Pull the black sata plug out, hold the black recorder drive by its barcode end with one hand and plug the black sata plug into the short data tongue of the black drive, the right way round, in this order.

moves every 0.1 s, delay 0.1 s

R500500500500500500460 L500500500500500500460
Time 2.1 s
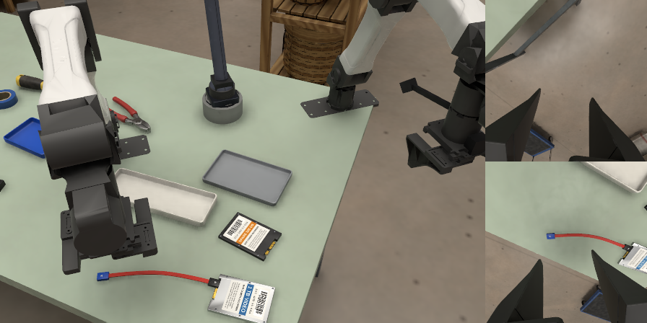C544 R451648356499600504595500532075 L591649403499600503595501532075

R503500500498498499460 L493500495498499500460
R508501499496494498461 L481501487496498501460
R513501498493490497500 L469501478493497501462
R520502498491486496500 L458500471491497501500
R525503498489484495500 L452500467491496501500
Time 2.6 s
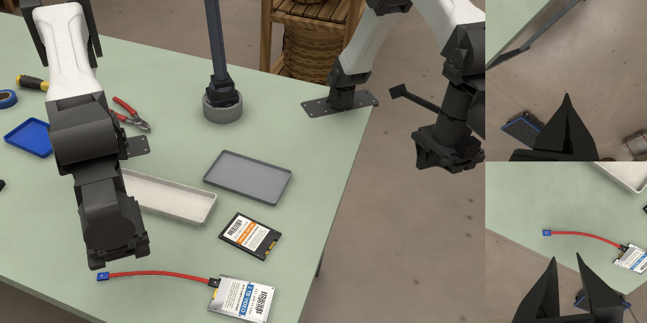C544 R455649355502600497591499542032 L582650396498600495594504534000

R527505498489483494500 L450500465491496502500
R528506497489483494500 L450501463491496502500
R529507496490483493500 L450503462491496501500
R529508497491483492500 L450505463491496501500
R529509498491484492500 L450506464492497501500
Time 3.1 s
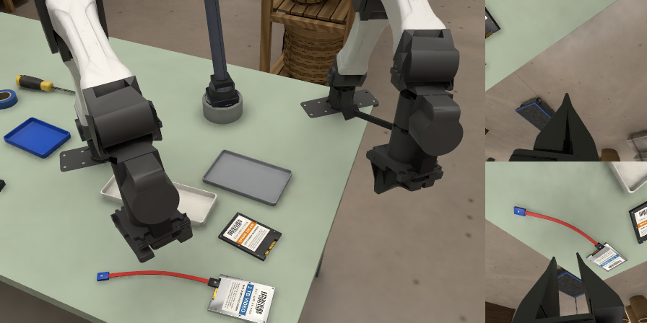C544 R469653353517597482575499567032 L556650378496598479591512539000

R529511499491484492500 L451506464492497501500
R529511499491483491500 L451507463491496501500
R527511499492483490500 L451507464491496501500
R525512499493483490500 L451508464491496500500
R522512499493483490500 L451510465490496500500
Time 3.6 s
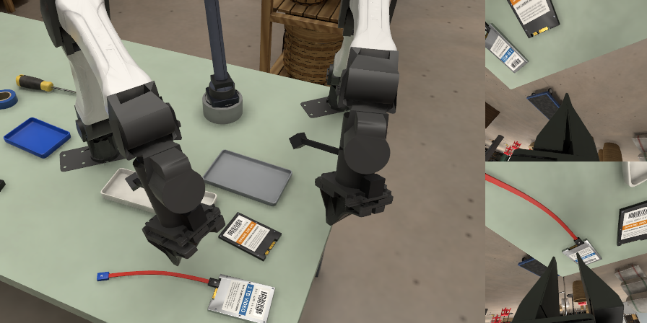C544 R481658352535591477557500582032 L536653363496594467589518542000

R520513500493483490500 L451511465489496500500
R517512501494483489500 L451513465488495501500
R514511501495484489500 L453513465486494501500
R511509502496485490500 L463514473486494500500
R505506501497489492500 L477513482488495500500
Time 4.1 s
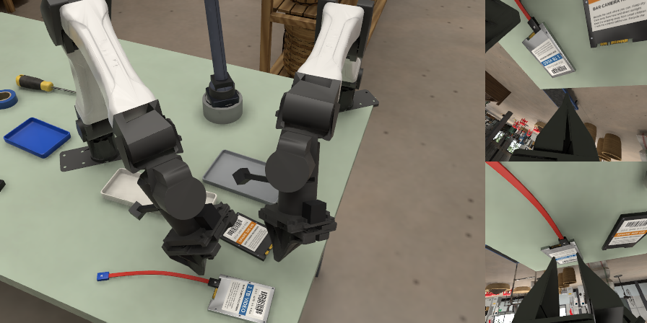C544 R488664353554582481533500594032 L515658348499586449585528545000

R502503500498493494500 L489510490492497500500
L495507498
hold
hold
R500499499499499500500 L501498499
R501503496500498500500 L504502497501500500500
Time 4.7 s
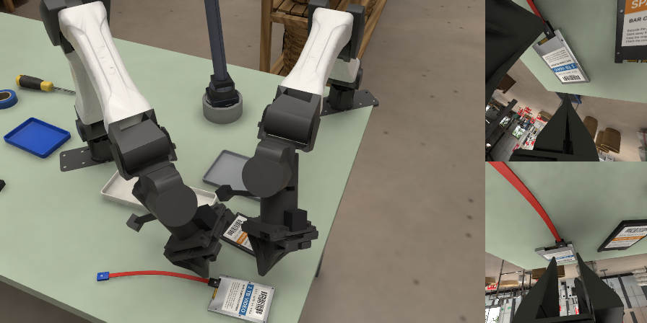C544 R489665353559579483528500596032 L512661346500583444584531545000

R501507492500496500500 L506509495503500500500
R502514492501496500500 L508518492504500500500
R502519494501496500500 L509527492505500500500
R501519497 L507528495
R502514497 L505525499503500500500
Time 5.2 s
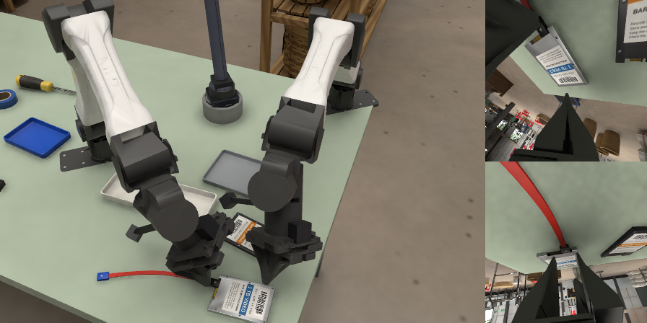C544 R489671350559579487522499597032 L515669343500586448584528547000

R501508499 L505524507505500499500
L506528514508501497500
L507532518510501496500
L510541524514501495500
L510543525
L509543525514501495500
L509544525
hold
R499504501501499500475
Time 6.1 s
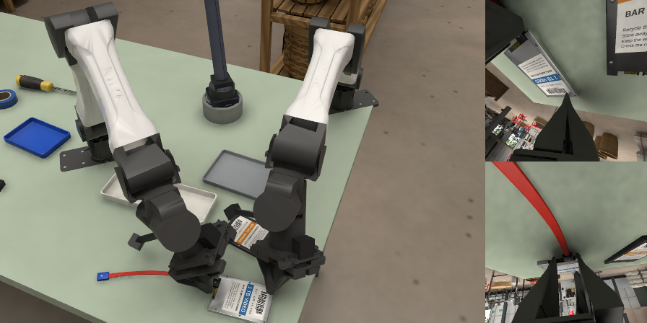C544 R490673350560579487522500597032 L516673344501587450584526547000

hold
hold
hold
R498504501 L511546527516501494500
R494506503502501503500 L515555535520501492500
R488508506504501505500 L520566545524501490500
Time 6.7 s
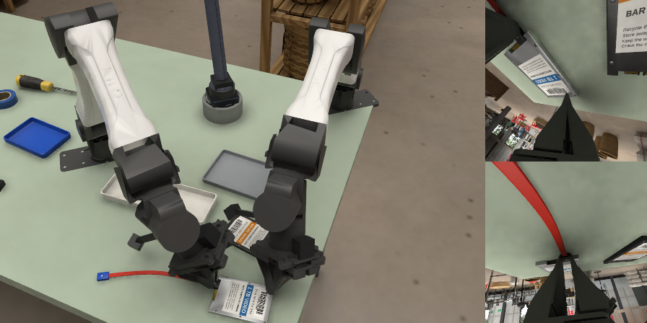C544 R489673350560579487522499598013 L516673344501587451584525547000

R483510509506502507500 L526578554529501488500
R478512513508503509500 L532587561533500486500
R468517519511504513500 L536590563534500484500
R458522525514506518500 L541591563534499483500
R450525529516507520500 L549588558532498481500
R443527534518508523500 L557585552530496479500
R438529538520509525500 L562582549529495478500
R434531541522509527500 L566581547528494477500
R433531541 L567580547
R435531541521509527500 L567580548528494477500
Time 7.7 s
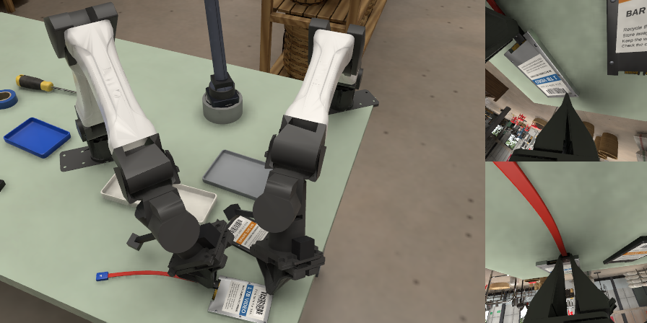C544 R487673350557581488523498597013 L517673344502587450584525548000

R441531539
L560580551
hold
hold
hold
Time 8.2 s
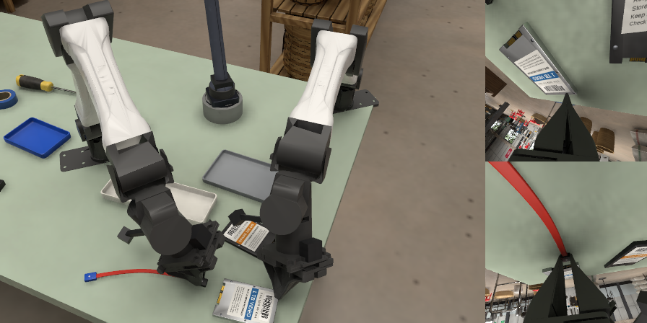C544 R483673351553584489526496597013 L521673342506586449583524550000

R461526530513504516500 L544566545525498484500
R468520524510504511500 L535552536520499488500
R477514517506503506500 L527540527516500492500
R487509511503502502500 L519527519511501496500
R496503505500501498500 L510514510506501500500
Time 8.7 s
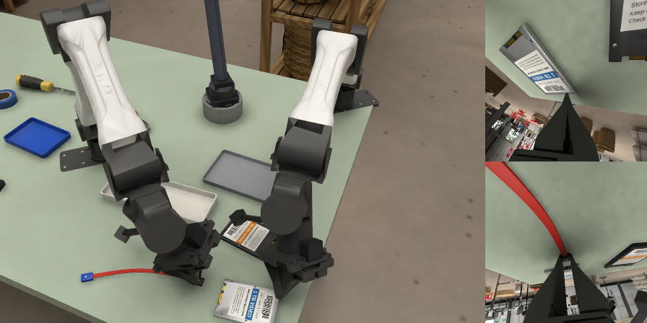C544 R482673352556582487526497596013 L520673342504585448584525548000

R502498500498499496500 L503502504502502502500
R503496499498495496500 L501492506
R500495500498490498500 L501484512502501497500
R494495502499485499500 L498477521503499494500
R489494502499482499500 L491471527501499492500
